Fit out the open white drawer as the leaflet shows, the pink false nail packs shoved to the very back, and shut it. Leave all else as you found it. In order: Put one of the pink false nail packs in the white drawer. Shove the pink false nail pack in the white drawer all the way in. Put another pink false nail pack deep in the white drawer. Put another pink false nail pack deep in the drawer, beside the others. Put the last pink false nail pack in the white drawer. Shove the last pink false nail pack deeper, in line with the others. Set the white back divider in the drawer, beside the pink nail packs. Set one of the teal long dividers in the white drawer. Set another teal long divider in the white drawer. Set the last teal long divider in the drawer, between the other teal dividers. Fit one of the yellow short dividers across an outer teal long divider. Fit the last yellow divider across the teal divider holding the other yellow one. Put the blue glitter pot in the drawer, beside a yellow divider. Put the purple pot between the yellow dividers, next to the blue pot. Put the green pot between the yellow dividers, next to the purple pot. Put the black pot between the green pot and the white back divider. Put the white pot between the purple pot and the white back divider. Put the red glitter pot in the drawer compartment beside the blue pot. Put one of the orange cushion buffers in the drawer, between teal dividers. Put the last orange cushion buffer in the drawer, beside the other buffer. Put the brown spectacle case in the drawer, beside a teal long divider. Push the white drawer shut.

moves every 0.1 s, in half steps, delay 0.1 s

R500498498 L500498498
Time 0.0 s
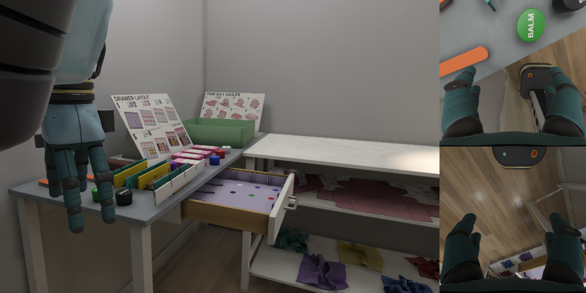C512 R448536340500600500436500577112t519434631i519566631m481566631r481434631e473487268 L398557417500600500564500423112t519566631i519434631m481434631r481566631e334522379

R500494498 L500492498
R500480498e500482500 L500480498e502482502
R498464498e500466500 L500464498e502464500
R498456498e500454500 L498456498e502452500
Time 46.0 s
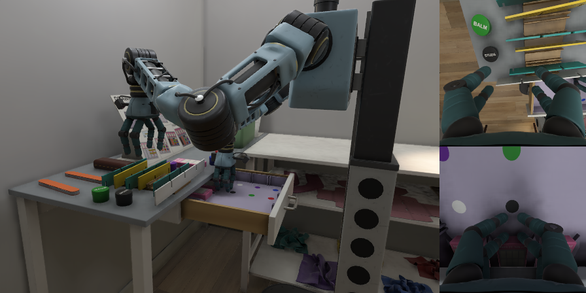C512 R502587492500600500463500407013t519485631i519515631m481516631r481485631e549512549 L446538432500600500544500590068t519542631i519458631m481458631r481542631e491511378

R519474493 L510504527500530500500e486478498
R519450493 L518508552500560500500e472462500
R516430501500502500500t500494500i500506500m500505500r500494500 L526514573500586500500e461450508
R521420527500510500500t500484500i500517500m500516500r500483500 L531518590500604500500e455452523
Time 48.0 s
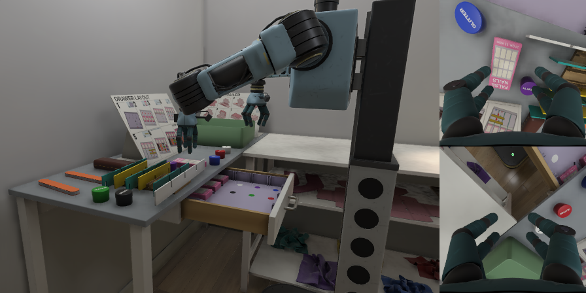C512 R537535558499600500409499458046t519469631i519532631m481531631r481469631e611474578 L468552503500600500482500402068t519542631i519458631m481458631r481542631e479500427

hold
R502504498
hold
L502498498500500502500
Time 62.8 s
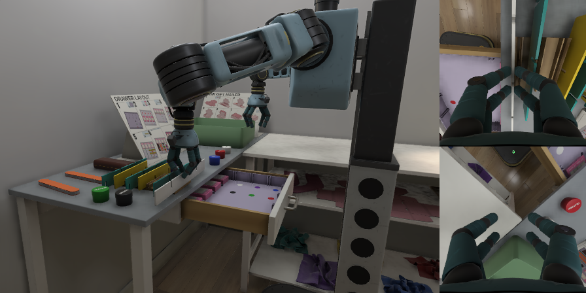C512 R538537560500600500408500462046t519469631i519532631m481531631r481469631e612473578 L470561452499600500405499531001t519509631i519492632m481492632r481509632e480492377

Lt500477485i500535473m500535473r500465473
L502500500t500475483i500537470m500537470r500462470
L502496500t500476484i500536471
L502482500
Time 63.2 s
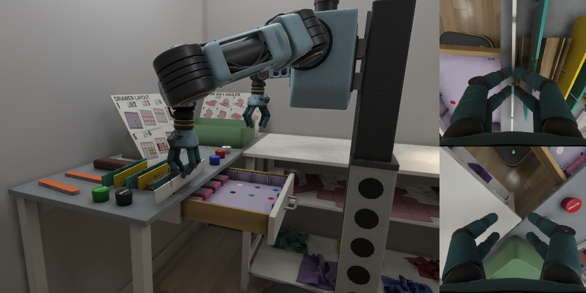C512 R538537560500600500408500462046t519469631i519532631m481531631r481469631e612473578 L470561452499600500405499531000t519507629i519494630m481494630r481507630e480492377

L502462500t500476485
L502434500500496500500
L504418501500486500500
L509424505500462500500
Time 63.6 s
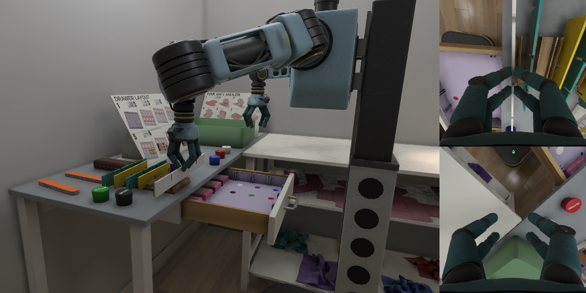C512 R538537560500600500408500462046t519469631i519532631m481531631r481469631e612473578 L470554452499600500405499530000t519507629i519494630m481494630r481507630e480491376

L514446512500434500500e489486510
L519472517500406498500
L522490523502388498500
L524500525502376498500
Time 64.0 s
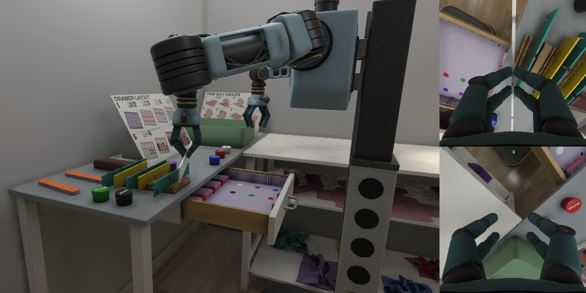C512 R538537560500600500408500462046t519469631i519532631m481531631r481469631e612474578 L472545454499600500400499491000t519507629i519494630m481494630r481507630e479488377

L524504525502372498500
L524504525502370498500
L524504525502370498500
L526504526502368498500
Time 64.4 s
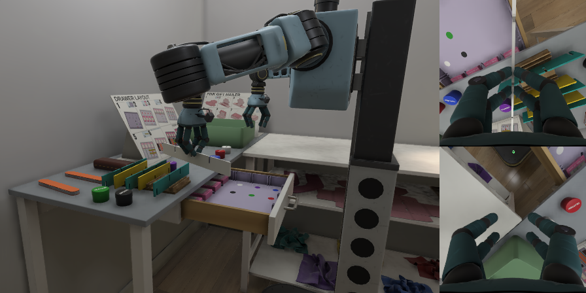C512 R538537560500600500408500462046t519469631i519532631m481531631r481469631e612474578 L476546459500600501433501426000t519507629i519494630m481494630r481507630e478491381

L524506525502368498500e500524526
L526506524502370498500e500522528
L526506526502370498500e500522528
L529504530502372498500
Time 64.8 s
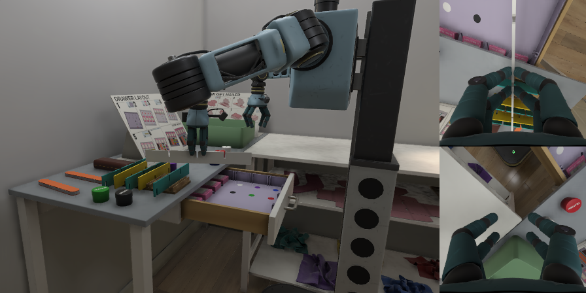C512 R538537560500600500408500462046t519469631i519532631m481531631r481469631e612474578 L480547463500600501503501400000t519507629i519494630m481494630r481507630e478496386

L536506537502374498500
L551510555502380498500
L568516570502390498500
L573528579504406497500
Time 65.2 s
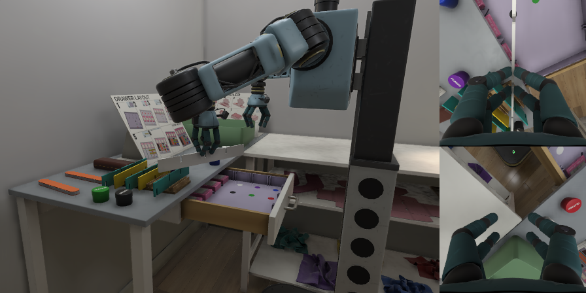C512 R538537560500600500408500462046t519469631i519532631m481531631r481469631e612474578 L487548471500600502568501427000t519507629i519494630m481494630r481507630e478501392

L570544574504424497500
L549568551504450497500
L526588526502474498500
L509586507502490500500
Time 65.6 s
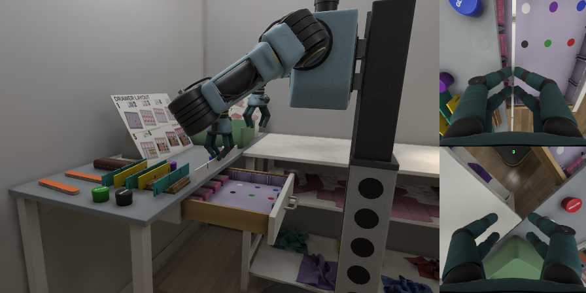C512 R538537561500600500408500462046t519469631i519532631m481531631r481469631e612474578 L497555482501600503591500459000t519507629i519494630m481494630r481507630e482510406

L504570497
L501542496
hold
hold
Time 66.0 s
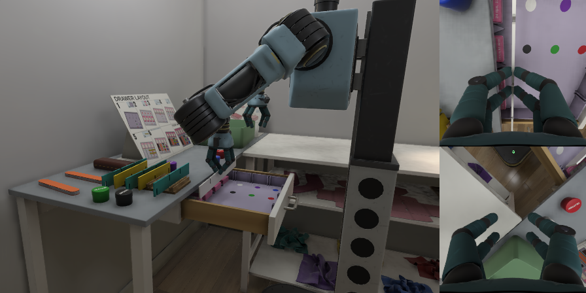C512 R538537560500600500408500462046t519469631i519532631m481531631r481469631e612474578 L498568483501600503593500463000t519507629i519494630m481494630r481507630e485514406

Lt500477486
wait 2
L500502498
L500506498500498500500
L500510498
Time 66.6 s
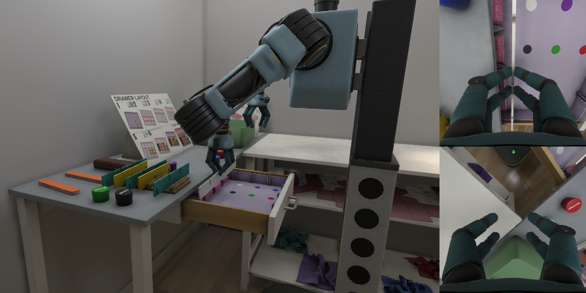C512 R538537560500600500408500462046t519469631i519532631m481531631r481469631e612474578 L498569483501600503593501463000t519507629i519494630m481494630r481507630e485515405

L500512498
L500512498
L499512496500500500500e498498500
L499512494e498496500
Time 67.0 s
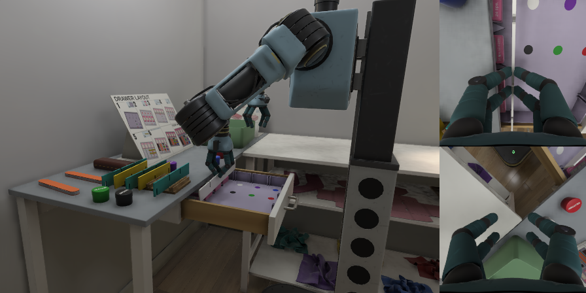C512 R538537560500600500408500462046t519469631i519532631m481531631r481469631e612474578 L497570483501600503593500464000t519507629i519494630m481494630r481507630e486515405

L499514494498500500500
L501514496
L502514498498500500500
L502514498499500504500
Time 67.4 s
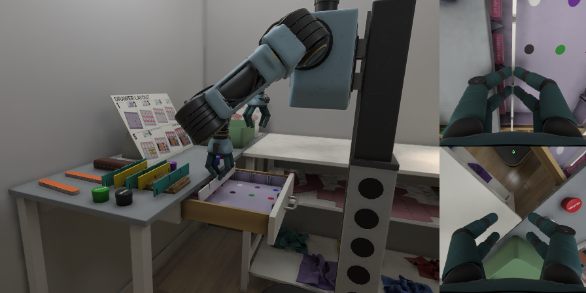C512 R538537560500600500408500462046t519469631i519532631m481531631r481469631e612473578 L497573483501600502593500463000t519507629i519494630m481494630r481507630e486515406

L504514499501500508500
L504514497502500512500
L504514497504500515500
L504514497505500517500
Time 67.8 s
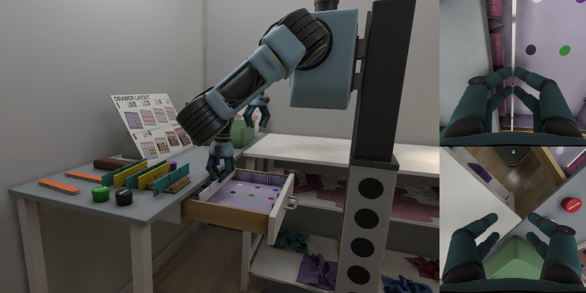C512 R538537560500600500408500462046t519469631i519532631m481531631r481469631e612473578 L498575483496600502593505463000t519507629i519494630m481494630r481507630e486516406

L506514497507500517500
L504514497507500517500
L504516497507500517500
L504516497509500519500
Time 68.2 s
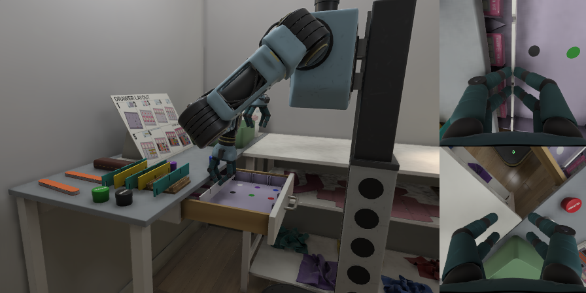C512 R538537560500600500408500462046t519469631i519532631m481531631r481469631e612473578 L498578483486599505592515464000t519507629i519494630m481493630r481507630e487517406

L504516497510500523500
L503516495510500523500
L503516495507500521500
L504516497506500515500
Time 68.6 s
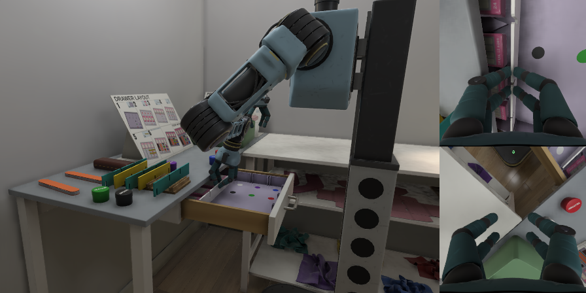C512 R538537560500600500408500462046t519469631i519532631m481531631r481469631e612474578 L498580483474596510589528465000t519506629i519493630m481493631r481506630e489518405

L504516497506500511500t500479487i500537470m500538469
L502516498504500510500
L501516496504500510500
L500498498500500500500t500480488i500538469r500465472
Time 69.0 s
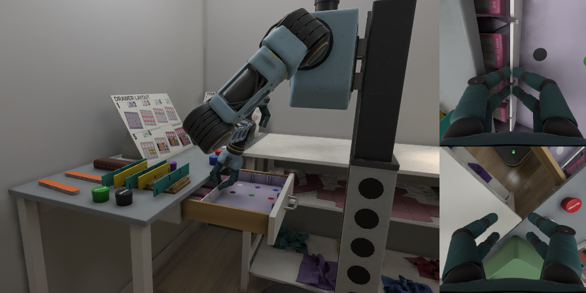C512 R538537560500600500408500462046t519469631i519532631m481531631r481469631e612473578 L498582483467594513587535466000t519506628i519493631m481492631r481505629e490520405

L500498498
Lt500480489m500539468r500466473
hold
hold
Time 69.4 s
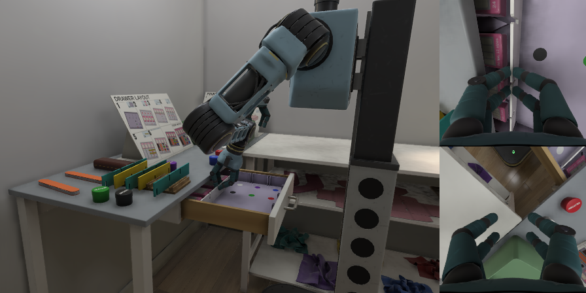C512 R538538560500600500408500462046t519469631i519532631m481531631r481469631e612474578 L498582483468594512588534466000t519506628i519493631m481492631r481505629e490520405

hold
L502500498500500502500t500488494i500526483m500527483r500477486
Lt500498499i500505498m500505498r500496498
Lt500502500i500498500m500498500r500502500
Lt500502500i500498500m500498500r500502500
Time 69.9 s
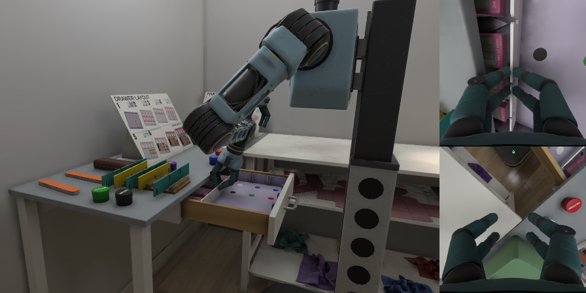C512 R538537560500600500408500462046t519469631i519532631m481531631r481469631e612473578 L498582483468594512587535466000t519506629i519492631m481491631r481506629e490520405

L500500498
hold
L500494498
L503480495m500501499
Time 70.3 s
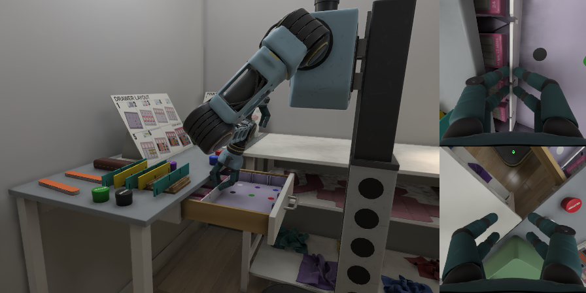C512 R538537560500600500408500462046t519469631i519532631m481531631r481469631e612474578 L498582483467594512587535466003t519508629i519489631m481489631r481508629e490520405

L501460494i500501499
L494438487500500498500
L474422474497500494500t500500501i500498500m500498500r500501501
L444414454496498486500t500502501r500503501
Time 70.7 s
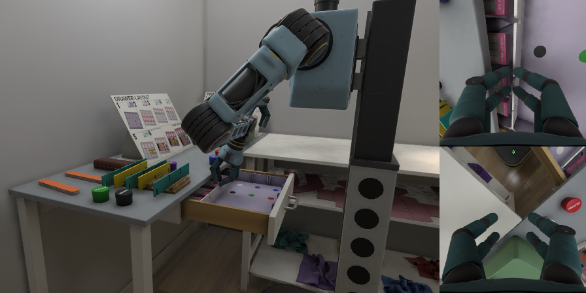C512 R538537560500600500408500462046t519469631i519532631m481531631r481469631e612473578 L498576482468594512587535466002t519508629i519490631m481490631r481508629e489519404

L419412438493498479500t500503501r500504501e461436431
L405412426490496475500t500503501e463428423
L399412423490496475500t500503501r500502501e470424424
L398412421490496475500
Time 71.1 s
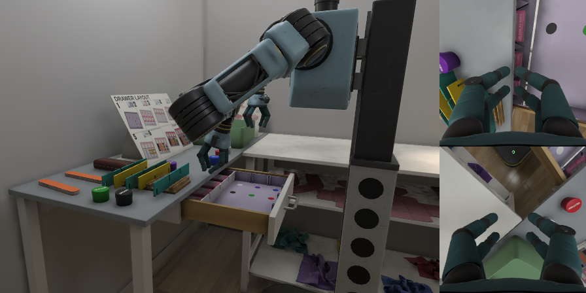C512 R538537560500600500408500462046t519469631i519532631m481531631r481469631e612473578 L487562473477597509591525466007t519511630i519488631m481488631r481511630e483510393

L398412421490496475500t500501501
L401412423490496473500r500501500
L412430431492498477500
L440472453496498485500
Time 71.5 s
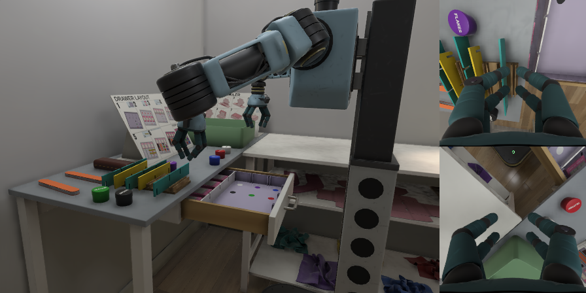C512 R538537560500600500408500462046t519469631i519532631m481531631r481469631e612473578 L470547460491600503594509467009t519513631i519488631m481488631r481512631e480498382

L467506473497500492500
L488516490
L497510496
hold
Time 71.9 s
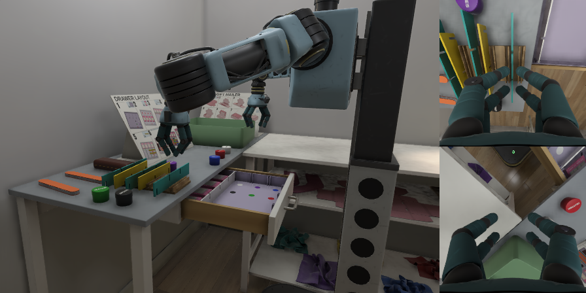C512 R538537560500600500408500462046t519469631i519532631m481531631r481469631e612473578 L462545454499600501594501467009t519513631i519488631m481487631r481513631e480495379

hold
hold
L502512498500498500500
L500526498500498498500
L500544498
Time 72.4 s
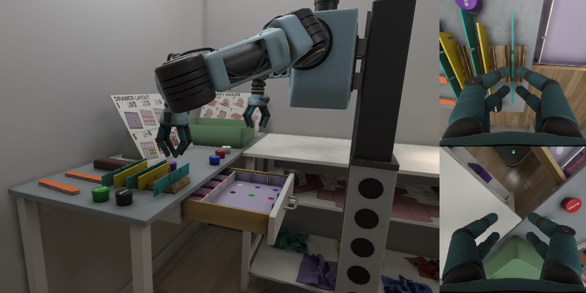C512 R538537560500600500408500462046t519469631i519532631m481531631r481469631e612473578 L462546454498600500594502467009t519513631i519488631m481487631r481513631e481495379

L499556496500498498500
L499556496
L501552496
L500542498
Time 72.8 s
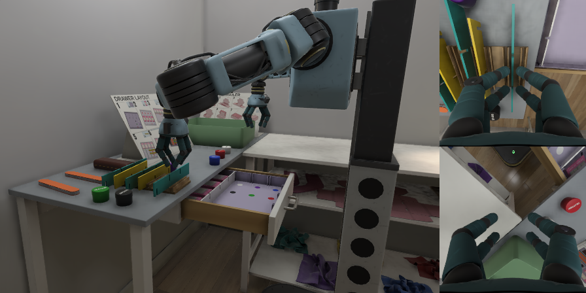C512 R538537560500600500408500462046t519469631i519532631m481531631r481469631e612473578 L462554454500600500595500468009t519513631i519488631m481487631r481513631e482498380

L502534498t500495500i500505500m500505500r500495500
hold
L502510498t500495500m500505500
Lt500497500i500505500m500505500r500495500
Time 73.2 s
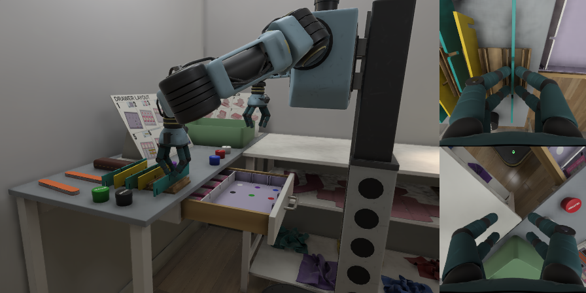C512 R538537560500600500408500462046t519469631i519532631m481531631r481469631e612473578 L462560454500600500595500468003t519509631i519490631m481490631r481510631e482500380

Lt500498499i500502499m500502499r500499499
Lt500488494i500517491m500517491r500484492
Lt500479487i500531479m500531479r500470480
Lt500473481i500538469m500538469r500462470
L502496500t500474482i500537470m500537470r500463471
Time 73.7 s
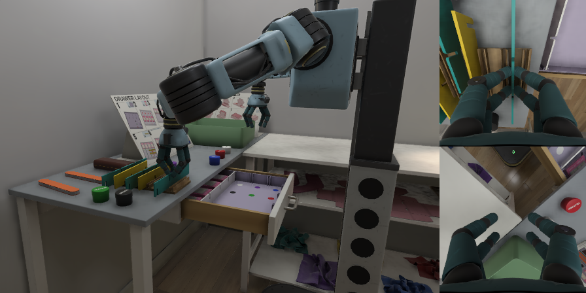C512 R538537560500600500408500462046t519469631i519532631m481531631r481469631e612473578 L462561454500600500595500468000t519507631i519493631m481493630r481507630e483500380

L502482500t500475484m500537471r500464472
L502466500
L506448501500504500500
L517438507500512500500
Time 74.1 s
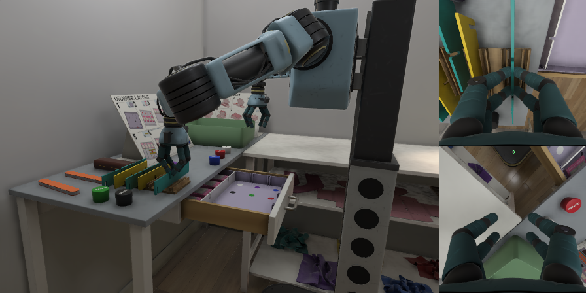C512 R538537560500600500408500462046t519469631i519532631m481531631r481469631e612473578 L462559454500600500595500468000t519506630i519493630m481493630r481507630e482500380

L549452527500534500500
L582478548500556500500e485504535
L609500564500574500500e486516553
L620510570500582500500e486522567
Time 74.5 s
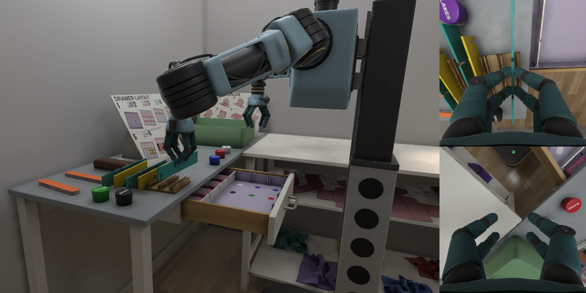C512 R538537560500600500408500462046t519469631i519532631m481531631r481469631e612473578 L469551458500600500589500454000t519506630i519493630m481493630r481507630e481498382

L625514573500586498500
L627516573500588498500
L627514573500588498500
L627514571502588500500
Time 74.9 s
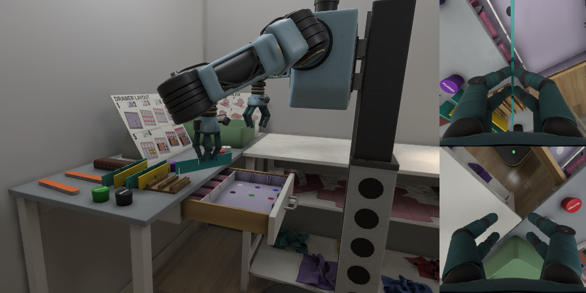C512 R538537560500600500408500462046t519469631i519532631m481531631r481469631e612474578 L489553470500600500556500417000t519506630i519493630m481493630r481507630e479503395

L627514571502588498500
L627514571502588498500
L625516571500586498500
L620520568502582500500
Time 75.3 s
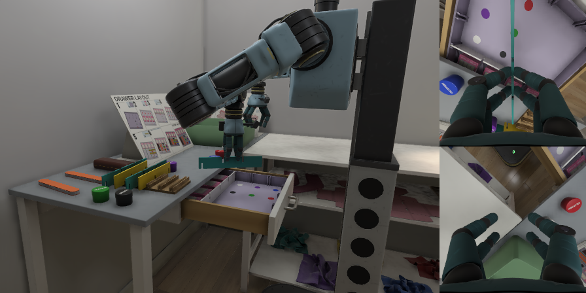C512 R538537560500600500408500462046t519469631i519532631m481531631r481469631e612474578 L510556482500600500507500400000t519506630i519493630m481493630r481507630e480507413

L595538552502564500500
L566558534502544500500
L533564517502524498500
L513556506
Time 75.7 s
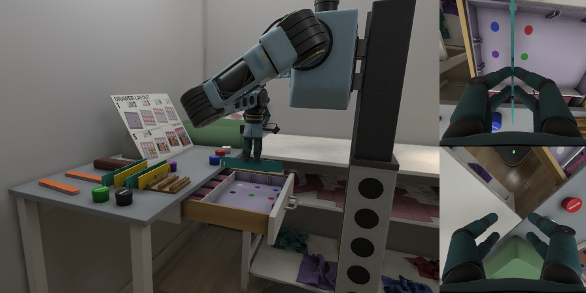C512 R538538561500600500408500462046t519469631i519532631m481531631r481469631e612474578 L528562492499600500467499405000t519506630i519493630m481493630r481507630e486509429

L502536500
hold
hold
hold
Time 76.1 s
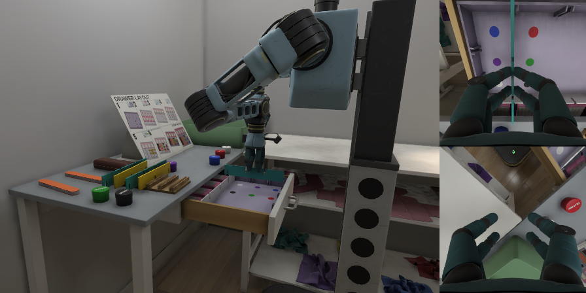C512 R538537560500600500408500462046t519469631i519532631m481531631r481469631e612474578 L529569493500600500463500407000t519506630i519493630m481493630r481507630e488512429

hold
L501500496
L501504494500500502500
L501506494500502502500
L501510494
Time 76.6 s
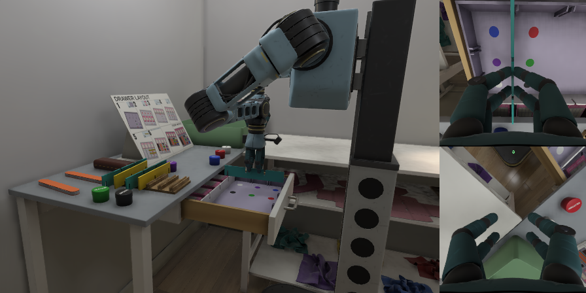C512 R538537560500600500408500462046t519469631i519532631m481531631r481469631e612474578 L529570493500600500463500407000t519506630i519493630m481493630r481507630e488512429

L501512496
L502514498
L500514498
L502512498
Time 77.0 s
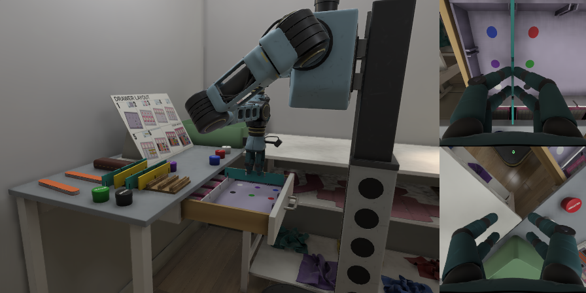C512 R538537560500600500408500462046t519469631i519532631m481531631r481469631e612474578 L529572493500600500462500407000t519506630i519493630m481493630r481507630e488513429

L502512498
L502514498
L501514496e500498502
L501514496
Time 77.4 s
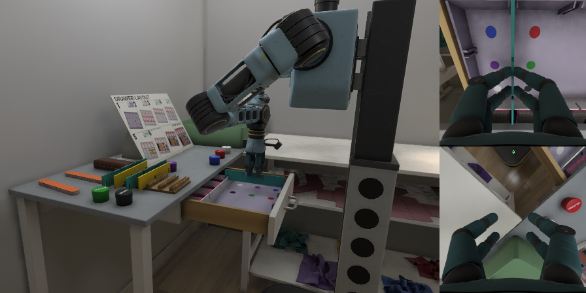C512 R538537560500600500408500462046t519469631i519532631m481531631r481469631e612474578 L529574493500600500462500407000t519506630i519493630m481493630r481507630e489513428

L502514498
L502514498
L502516498t500476485i500537469m500537470r500464471
L500516498
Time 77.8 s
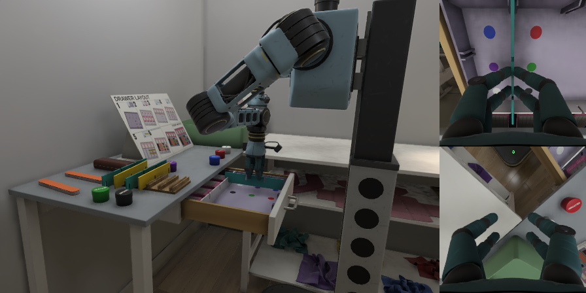C512 R538537560500600500408500462046t519469631i519532631m481531631r481469631e612474578 L530577493500600500462500407000t519506630i519493630m481493630r481507630e489513429

L500514498
L502514498
L502514498
L502514498
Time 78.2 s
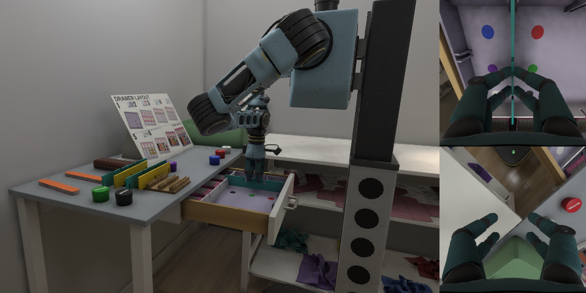C512 R538537560500600500408500462046t519469631i519532631m481531631r481469631e612474578 L530579493500600500462500407000t519506630i519493630m481493630r481507630e489514428

L500514498
L500514498
L500514498
L502514498
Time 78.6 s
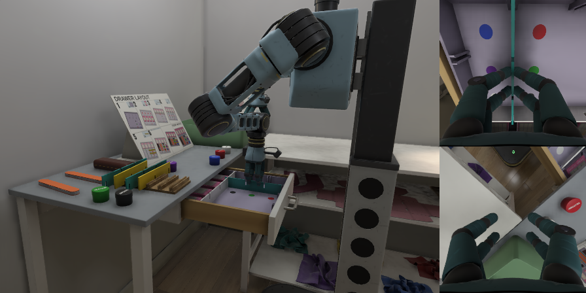C512 R538537560500600500408500462046t519469631i519532631m481531631r481469631e612474578 L530582493500600500462500407000t519506630i519493630m481493630r481507630e490515428

L500518498
L500498498
Lt500475483i500536471m500536471
hold
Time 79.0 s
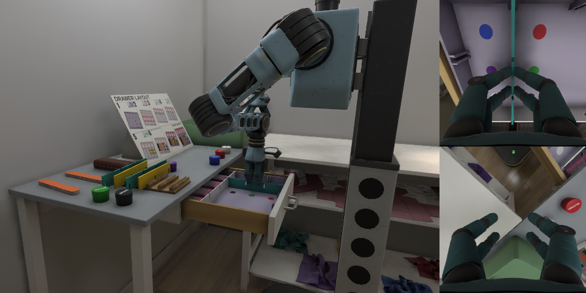C512 R538538560500600500408500462046t519469631i519532631m481531631r481469631e612474578 L530582493500600500462500407000t519506630i519493630m481494630r481507630e490515428

hold
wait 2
L502500498t500486493i500521488m500521488r500480488
Lt500499500i500499500m500501500r500501500
Lt500502500i500498500m500498500r500502500
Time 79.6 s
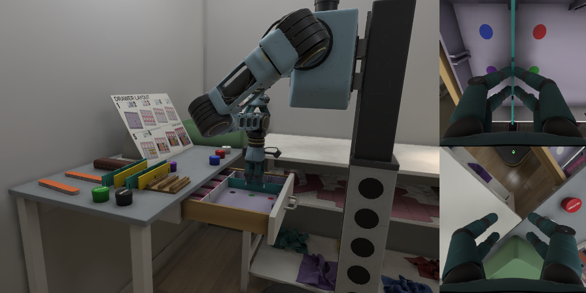C512 R538537560500600500408500462046t519469631i519532631m481531631r481469631e612474578 L529581493500600500462500407000t519507630i519493630m481493630r481507630e490515428

Lt500503500i500497500m500497500r500503500
hold
hold
L502492498
L501478496t500501500i500499500m500499500r500501500
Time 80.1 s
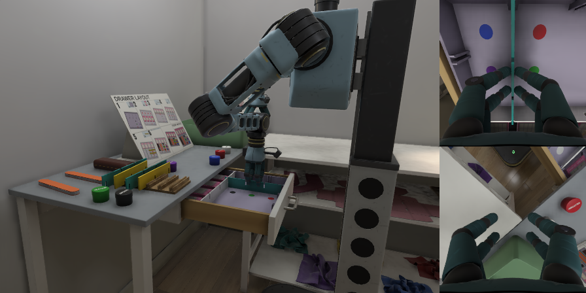C512 R538537560500600500408500462046t519469631i519532631m481531631r481469631e612474578 L530582493500600500462500407004t519510630i519490630m481490630r481510630e490515428

L495458495500498500500t500502500i500498500m500498500
L485442492500494500500t500502501i500498501r500502501
L457440487500482500500
L419448474500466500500t500501501m500499501
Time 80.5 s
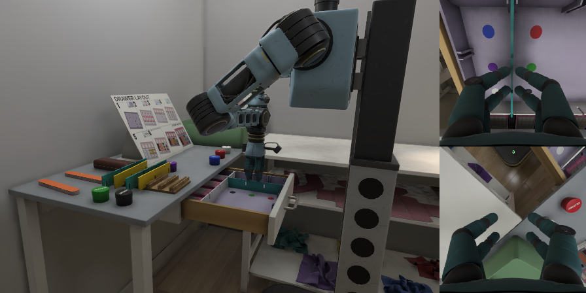C512 R538537560500600500408500462046t519469631i519532631m481531631r481469631e612474578 L529576492500600500463500407007t519512630i519488630m481489630r481511630e488513428

L387458463500452500500
L369464456500444500500
L365466455500442500500
L363466455500442502500
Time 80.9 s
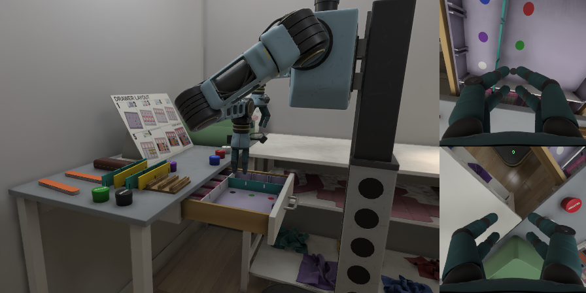C512 R538537560500600500408500462046t519469631i519532631m481531631r481469631e612474578 L513568488500600500486500401009t519513631i519487631m481488631r481512631e482509417

L364466457500442502500
L364468457498442502500e480464440
L363468455498442500500
L363466455500442500500
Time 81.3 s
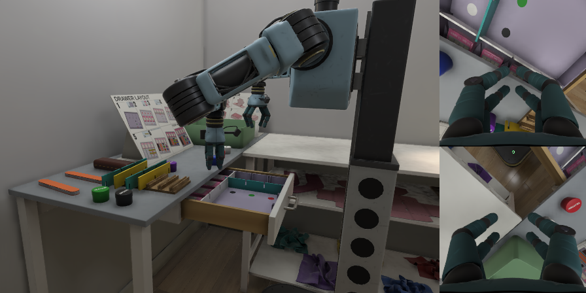C512 R538537560500600500408500462046t519469631i519532631m481531631r481469631e612473578 L489562481500600500520500402009t519513631i519487631m481488631r481512631e478504405

L363466455500442500500
L364466457500442502500
L364466457500442502500
L364466457500440502500
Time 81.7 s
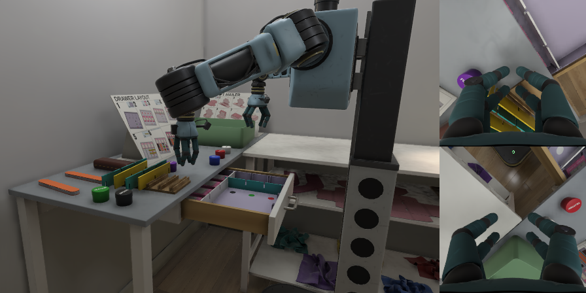C512 R538537560500600500408500462046t519469631i519532631m481531631r481469631e612473578 L466557474501600500552500415009t519513631i519487631m481488631r481512631e477499398

L365466455500442502500
L365466455500442502500
L367466456500442502500
L370468458500444502500
